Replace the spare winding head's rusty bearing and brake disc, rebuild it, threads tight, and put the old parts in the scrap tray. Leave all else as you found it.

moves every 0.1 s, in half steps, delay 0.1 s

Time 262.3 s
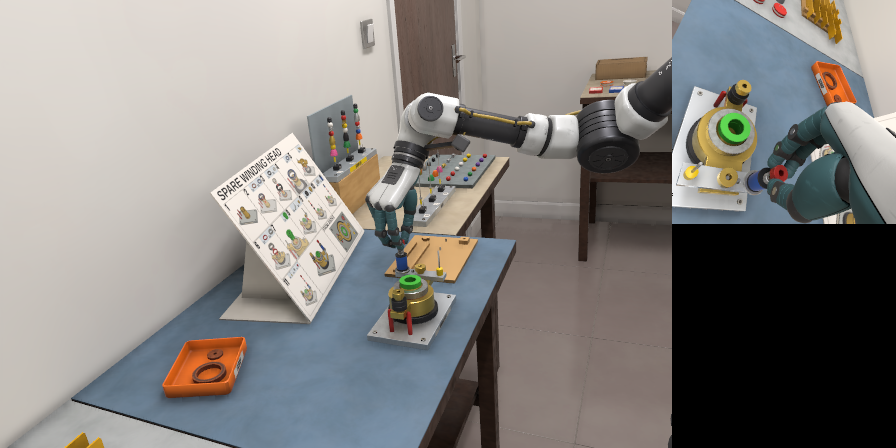C522 R513610494501600501415501447006t514535623i523557626m505556625r490543556l478542551e609575488

R503498495500604502500
R503496495500604502500
R501498496500606500500
R501498496500608500500
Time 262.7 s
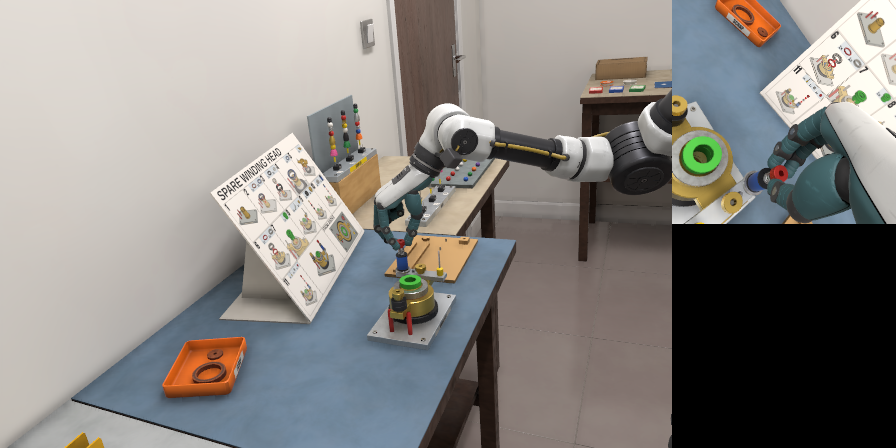C522 R513610494500600500402500518006t514535623i523557625m505556625r490543556l478542551e612585475

R501496496502612500500
R501498496502612498500
R501498496502612498500
R501496496502612498500
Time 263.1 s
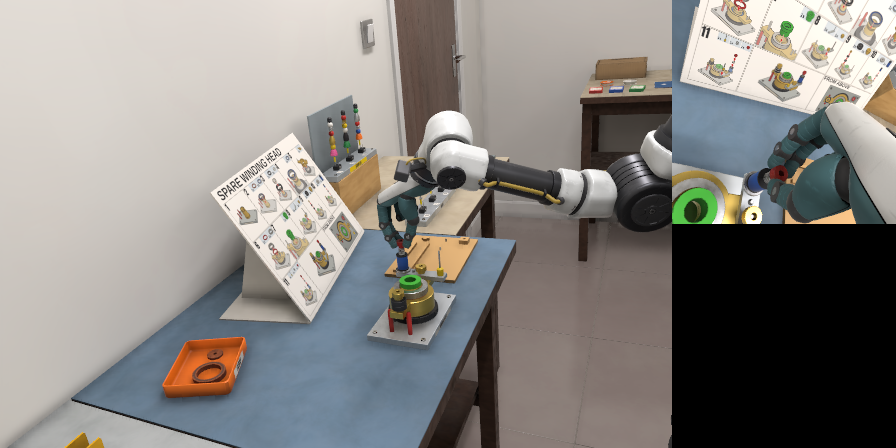C522 R513610494499600499443500582006t514535623i523557625m505556625r490543556l478542551e600588456

R499496496502614498500
R499496496500612498500
R501496496500612500500
R501496496500584500500
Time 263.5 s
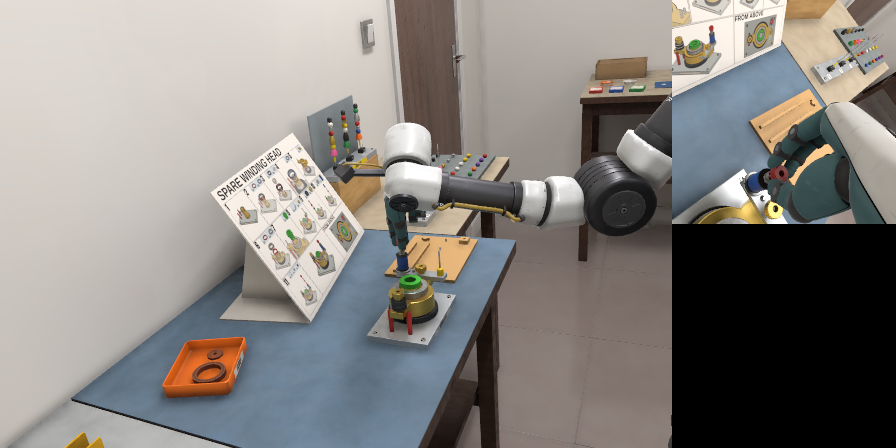C522 R513610494499600500519500598006t514535623i523557625m505556625r490543556l478542551e582579449

R501496496500542498500
hold
hold
Rt503511497
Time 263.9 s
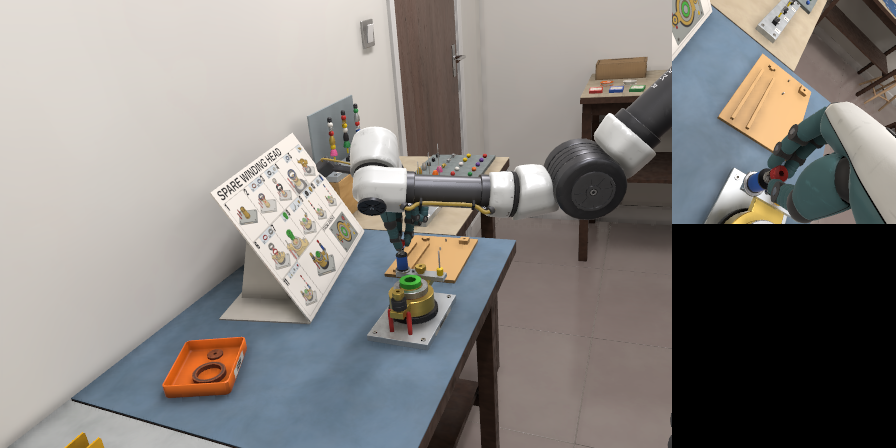C522 R512610494500600500546500589006t514535623i523557625m505556625r490543556l478542551e578575448

R503496495500500500500t501505499i500496499m500497499
R501496496500502500500t499500500i500501500m500501500
Rt499498500i500502500m500502500
R501496496500492500500t499496500i499504500m500504500
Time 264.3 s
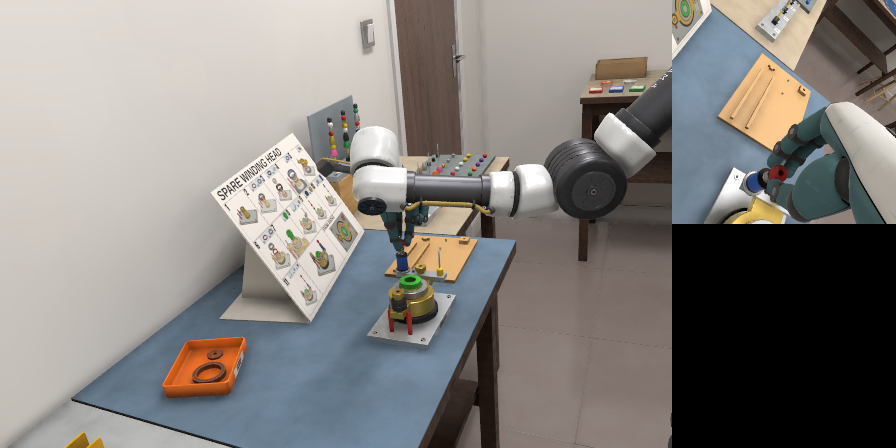C522 R512610493500600500547500588009t514535624i524558626m505558625r490543556l478542551e577574448

R503496497500454500500t500494500i500507500m500507500r500499502l500499502
R504498499500416500500t501496500i500507499m500507499r500497504l500499503
R506496501500396500500i500504499m501505499r500498506l501498506
R506496499500390500500i500501500m501501500r500499504l501499503
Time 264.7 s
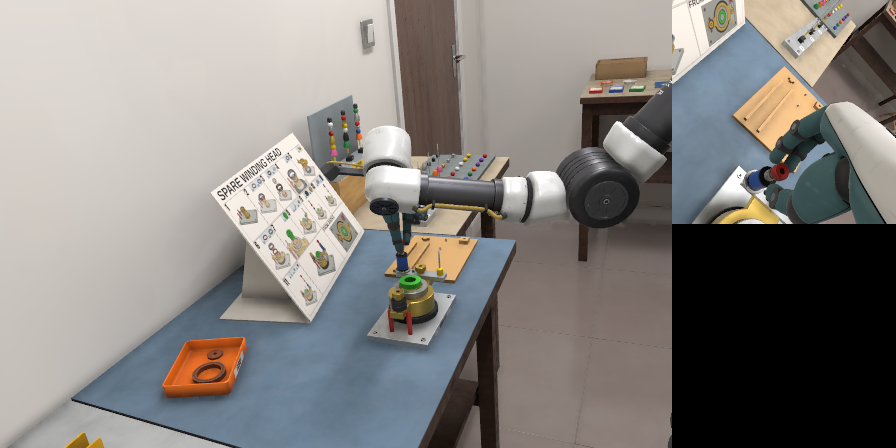C522 R512611493500600500509500600021t514529624i524565625m506565625r490541559l478541553e589583450

R504496499500392502500
R502496500500392502500t501499501i500499501r500500502l500500502
R502496500500392500500i500499500
R502496500500390500500r500500502
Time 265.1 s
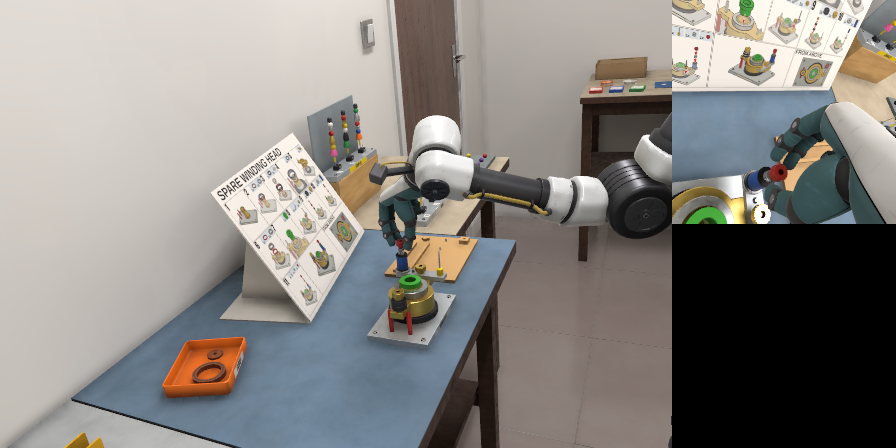C522 R513610493500600500437500577022t515529624i524566626m506565625r490540563l478540557e605589461

R502496500500390500500r500500502l500500502
R502496500500392500500r500500502
R502496500498392500500l501500501
R500496500498394500500l501499501
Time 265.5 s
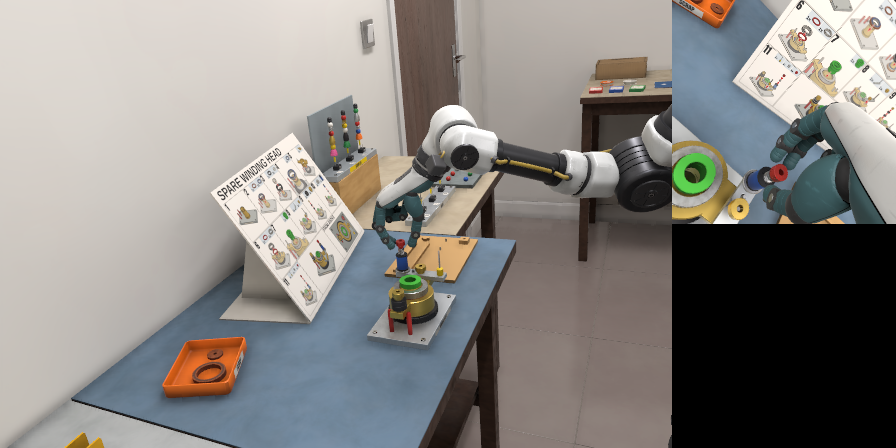C522 R513610494501600501401500510022t515528625i524565625m506565625r490540565l478540559e613582481

R500496500498398500500
R498496500498400500500t500503500i500497500m500498500
R500496500498400498500t500506500i500495500m500495500
R500494500498398498500t500506500i500495500
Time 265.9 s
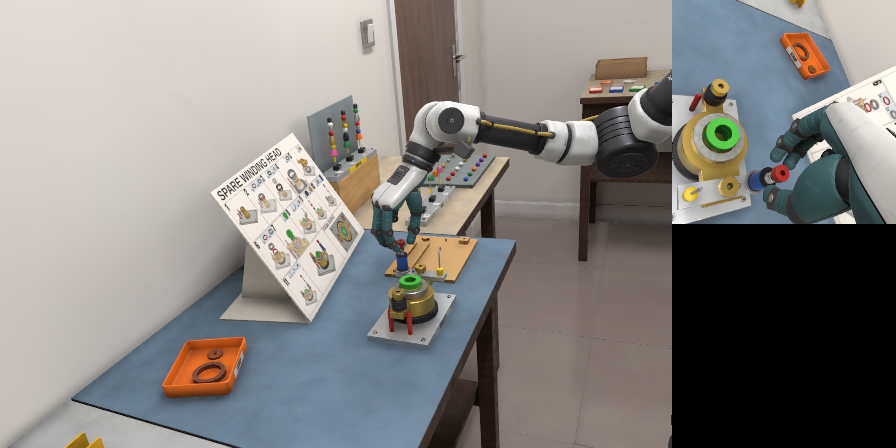C522 R513611494500600501419501441019t515530625i524563626m506564625r490540566l479539560e605573489

R500494500498400500500t500505500i500495500m500495500
R498496498500402500500t500502499i500499500m500499500
R500496498500416500500t500508498i499496499m500497499r500500499l500500499
R503494495500452500500t501513495i499493497m499495497r500500497l501500497
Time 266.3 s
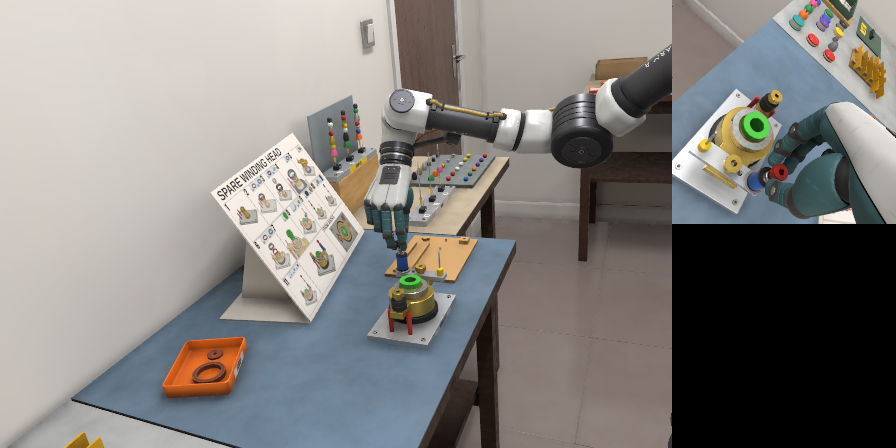C522 R513611494500600500475500403011t516535625i524560626m506560625r490540566l479539560e584563482

R503494497500496500500t501516494i499492497m499494497
R504496499502544500500t501514495i499494498r500500497l501501497
R506496499502578500500t501511497i499495499m500496499r500500497l501500497
R507494496500596500500t501509497m500497499l500500498
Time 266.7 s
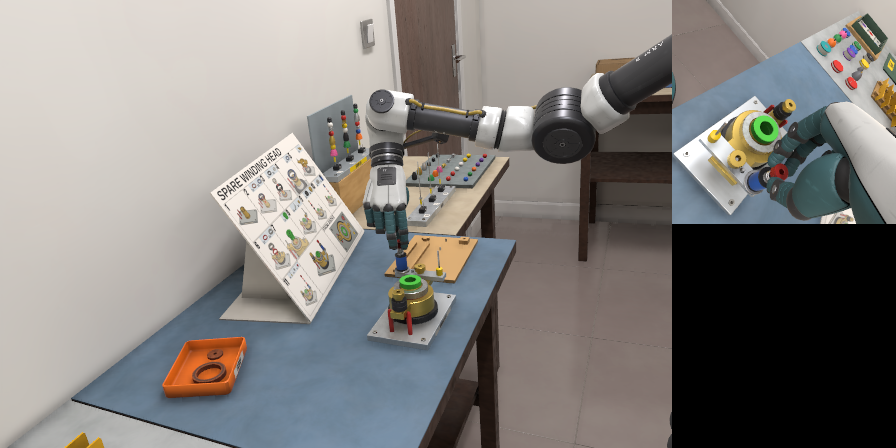C522 R512611494500600501468501405007t515537624i524558625m506558624r490540562l479540556e591567485

R505494497500602502500t502511497i498493498m500495499r500500497l500500498
R503496495500602502500t503513495i498493497m500494497l500500498
R501496494500602502500r500501497l500501498
R501496496500602502500t503513496m500495498l500501498
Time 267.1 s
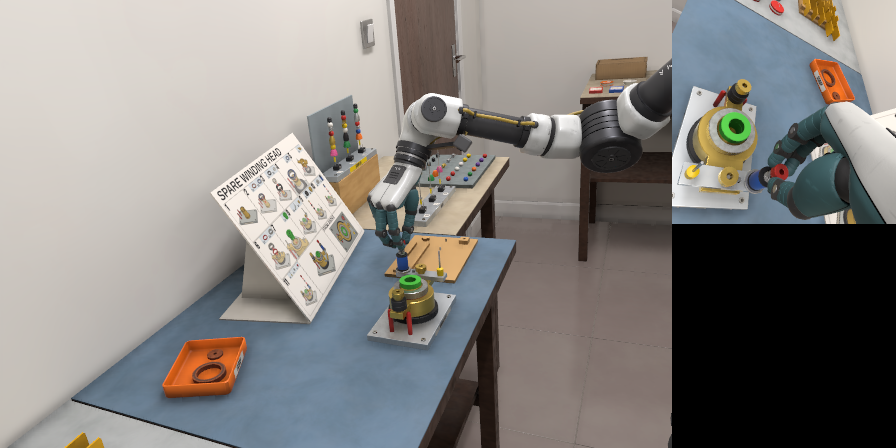C522 R513611494501600500414501448006t514537624i523558625m506558624r490540559l479540553e610575489

R499494496500604502500r500501498
R499494496500604502500
R499496496502608502500t503514495m500494498r500501499l500501499
R499496496502610500500
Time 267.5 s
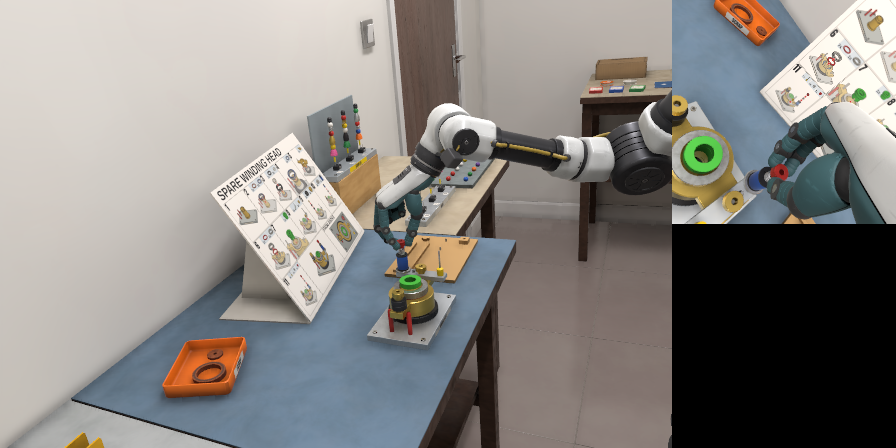C522 R513611494500600499402500519007t515537624i524558625m506558625r490541557l478541552e612586475

R499496496502610500500t502513496m500495498r500501499
R500496498502610500500
R500496498502610498500t502511496i499493498r499501499
R500496498502610498500m500496498
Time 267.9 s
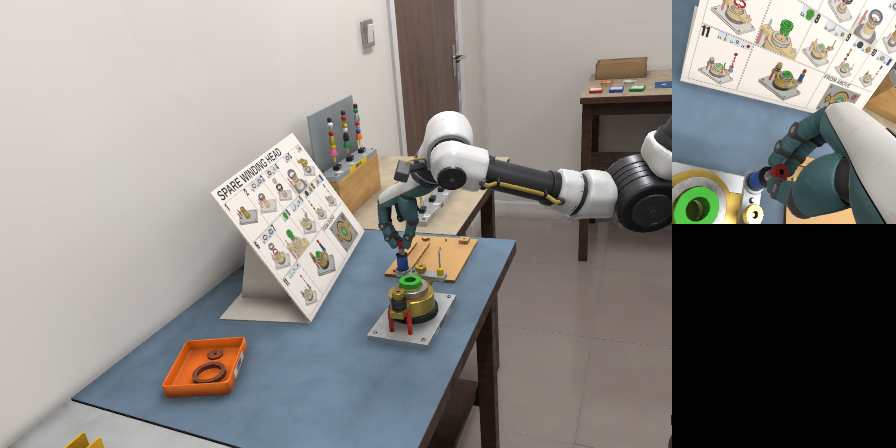C522 R513611493499600499443500582007t515537624i524558625m506558625r490542556l478542551e600588456

R500496498502610498500t502510496i499494498
R500494498502610498500t502510497m500497498
R502494498502608498500t502511496
R502494498502584500500t503514496i498493498m500495498
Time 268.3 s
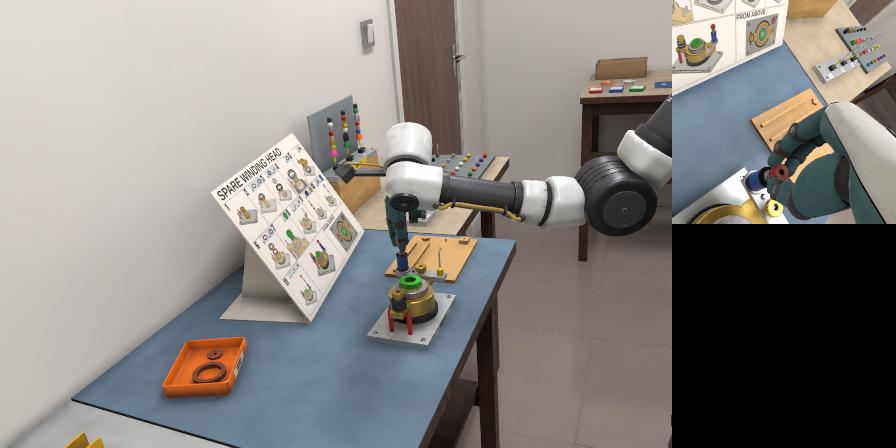C522 R513611493500600499518501598007t515536624i524558625m506558624r489543556l478542551e582579449

R503494497502544500500t503514495
R503494497
R503494497500502500500
Rt502512496
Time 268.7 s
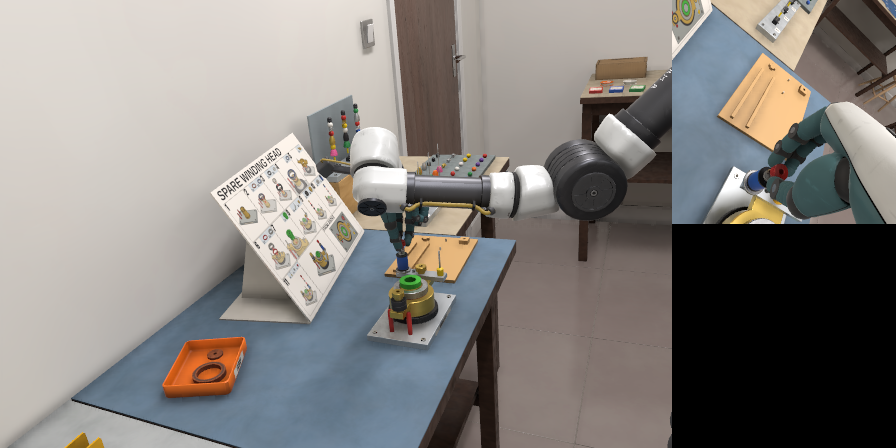C522 R513611493500600500546500589007t515537624i524559626m506558624r489543556l478542551e578575448

Rt501511496
Rt501508498i499494498m500497499
Rt500503499i500498499m500499499
R502496498500502500500t500499500i500501500m500501500
R502496498500500500500t500497500i500503500m500503500
R502496498500492500500t500495500i499505500m500505500
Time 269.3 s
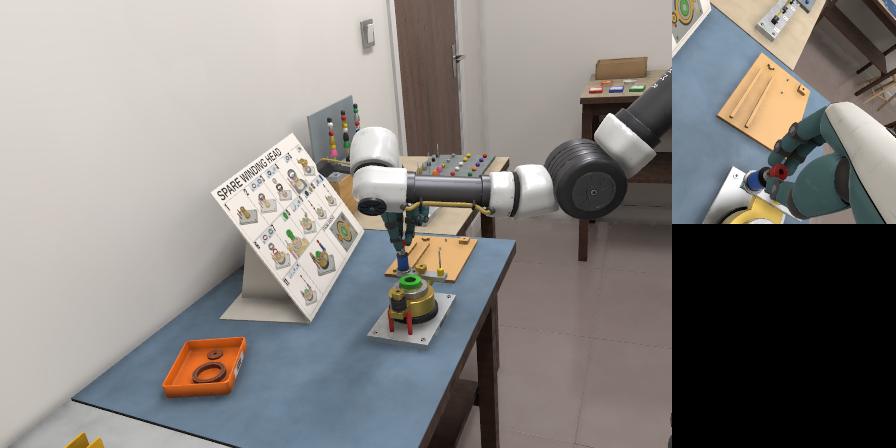C522 R513610493500600500547500588010t515536624i524560626m506560625r489543556l478542551e577575448

R502496498500456500500t500494500i499506500m500506500r500500503l501499504
R504496499500416500500i500504500m500505500r500499504l500499503
R506496499500394500500i500501500m500501501r500498507l501498506
R506496499500390502500r500500504l500499503
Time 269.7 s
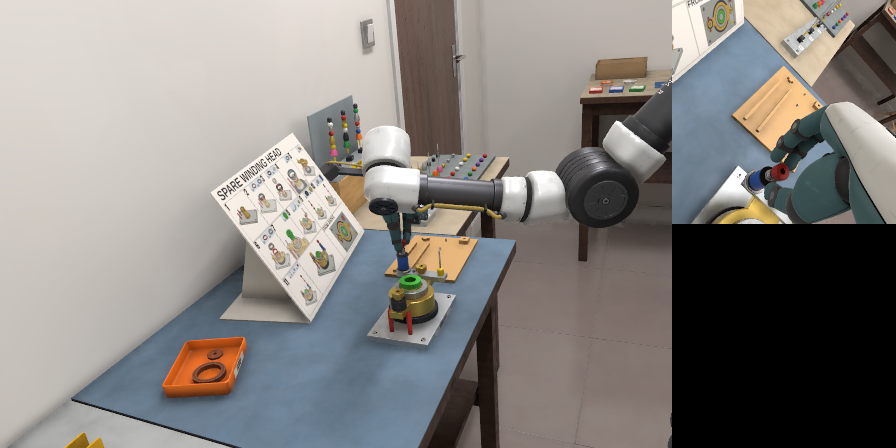C522 R513610493500600500509500600021t515530624i523566626m506566625r490542559l478541554e589583449

R504496499500392502500t500499500r500501504l500500503
R504498499500392500500r500500502l500500502
R502498500500392500500r500500502l501499502
R502496500500390500500l501500501
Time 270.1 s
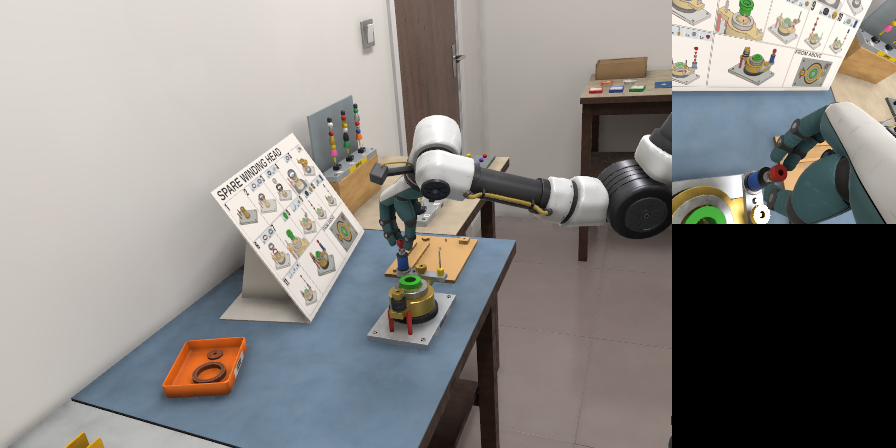C522 R513610493500600500436500577021t515529624i523565626m506565626r490542564l478540558e605589461

R502496500500390500500r500499501l501500501
R502496500498392500500
R502496500498392500500r500499501
R500496500498396500500
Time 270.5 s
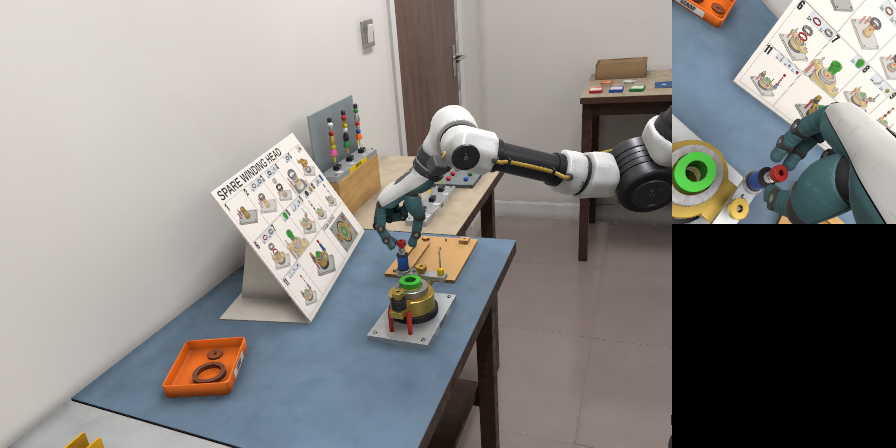C522 R513610494500600501400500510021t515529624i523565626m506565626r490541565l479539559e614582482

R500498500498400500500
R500496500498400500500t500502501i500497500m500497500
R500496502498398498500t500504501i500494500m500494500
R498494500498398498500t500505500
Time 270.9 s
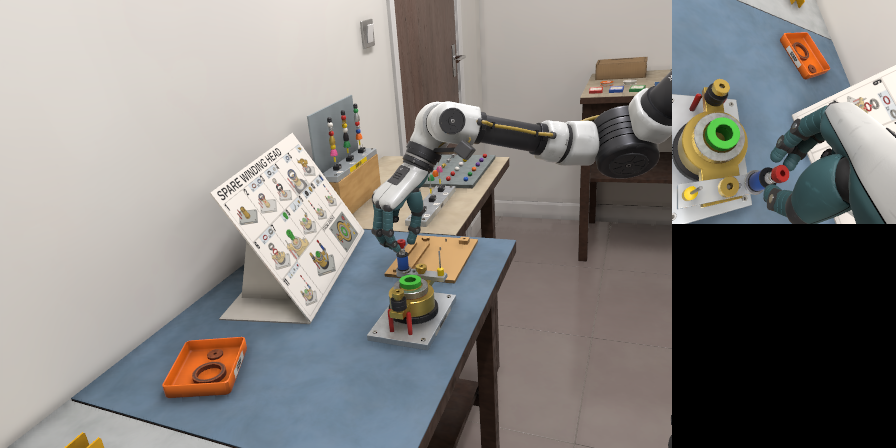C522 R514611494500600501419501441019t515529625i523564626m506563626r490540566l479539559e605573489

R498494500498400498500t500503499i500498499m500499499
R500496498500402500500t501506498i500497499m500498499
R501494496500418500500t501511497i499495498m500496498r500500497l500500498
R503494495500452500500t501515495i499492497m500493497
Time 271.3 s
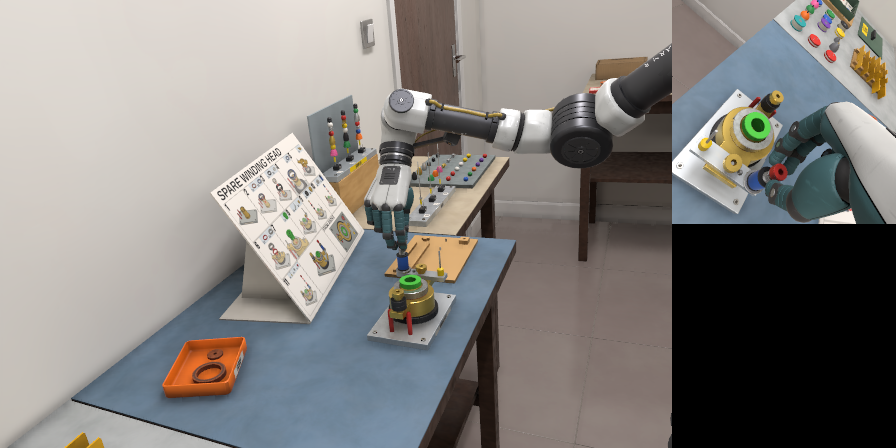C522 R513611494500600500476500403010t515535624i524560625m506559625r490540566l479539559e584564482

R503494497500498500500r500500497l501500497
R504496499502548500500t501514495i499493498r500500497
R506496499502582500500l501501498
R505494497500598500500r500500497l500500498
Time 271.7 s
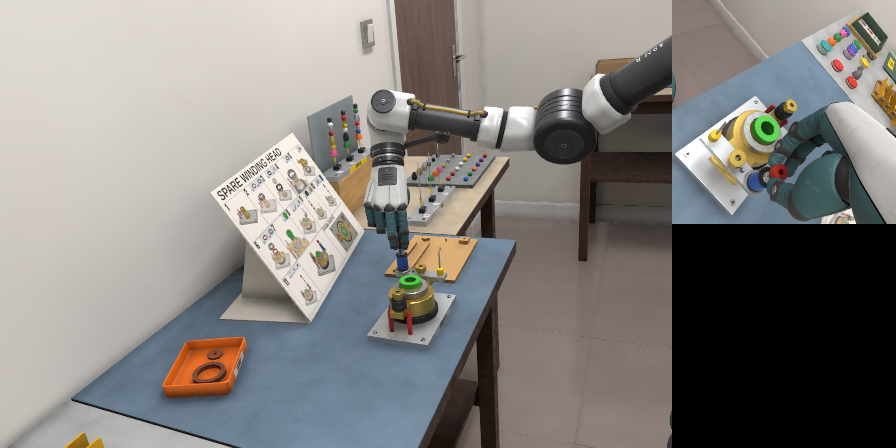C522 R513611494500600501467501406007t514537623i524559625m506558624r490540562l479539556e592568486

R505496497498602502500t503513496l500500498
R503496495500602502500m500494498r500501497l500500498
R501496494500602502500
R501496494500602502500r500501498l500501498
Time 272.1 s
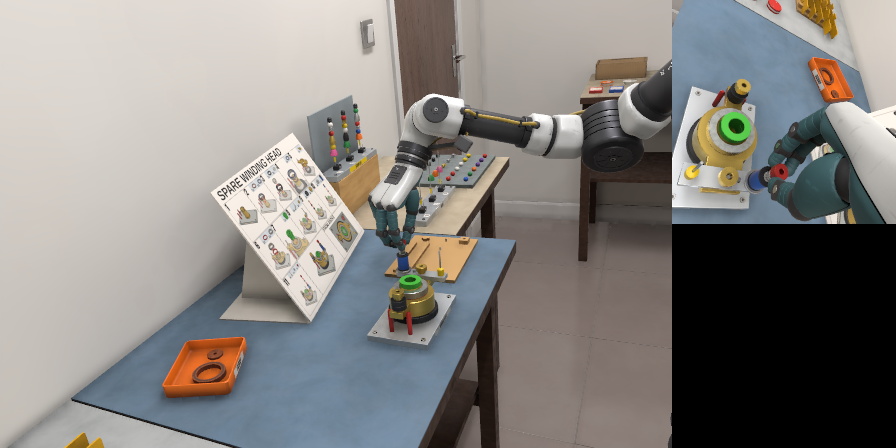C522 R514611494501600500413501450007t514537624i524558625m506558625r490541559l479540554e611576489

R501496496500602502500
R499496496500606502500
R499496496500608500500r500501499l500501499
R499496496502608500500
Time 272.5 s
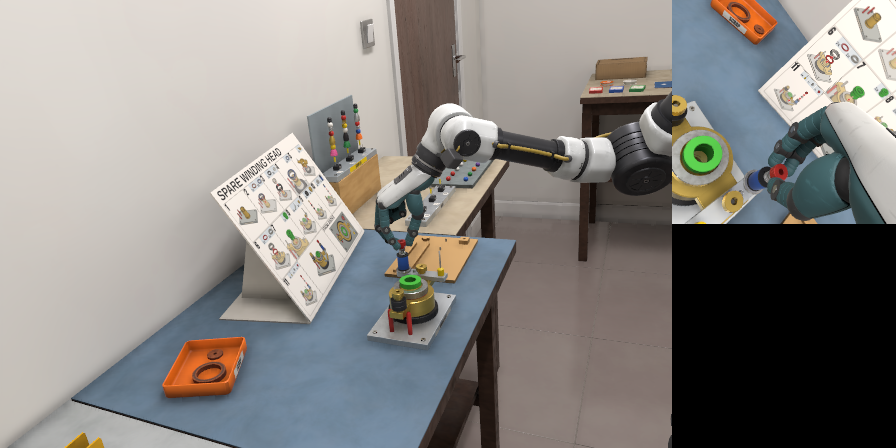C522 R514611494500600499402500521007t514537624i524558625m506558625r490541557l478541552e613586475

R499496496502610500500
R499496496502612500500
R497496497502612498500
R497496497502610498500
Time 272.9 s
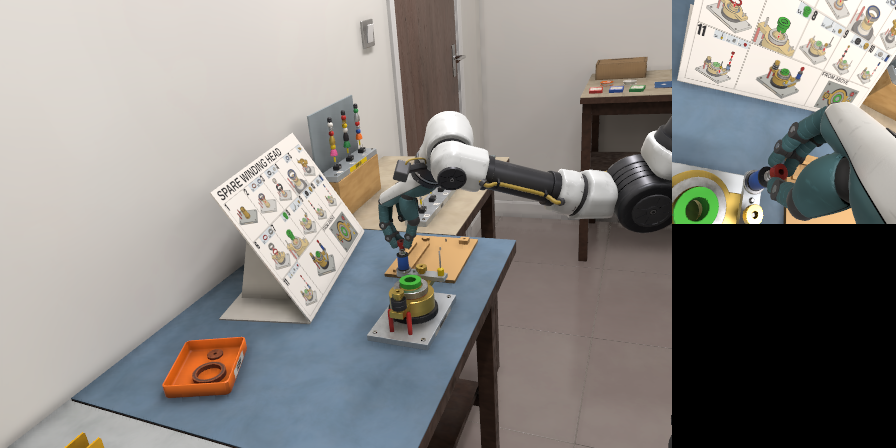C522 R513611493499600499445501584007t514537624i524558625m506558625r490542556l478541551e600588455

R497496497502610498500
R499496496502610498500t504513495r500501499
R500496498502610498500
R500494498503582497500
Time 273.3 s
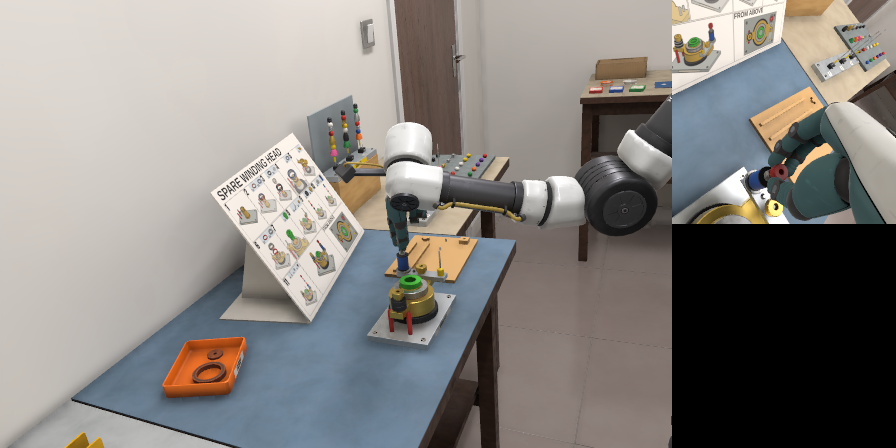C522 R513611493499600499520501598007t515537624i524559625m506558625r490543556l478541551e582579449

R502494498502542498500
hold
hold
Rt503512496
